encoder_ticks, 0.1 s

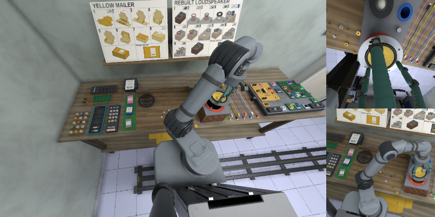R joints -29 84 30 85 -22 77 -137, 422 -259 1038, -1 0 -100, 86 -50 0, 107. Torso joints 793. Base. Camera 9 162 1612, 52 -5 -85, -10 -100 0
1723,3009,2394,3010,1797,2922,487,107,793,0,0,2048

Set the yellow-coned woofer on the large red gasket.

1704,3026,2416,3030,1814,2867,508,96,793,0,0,2048
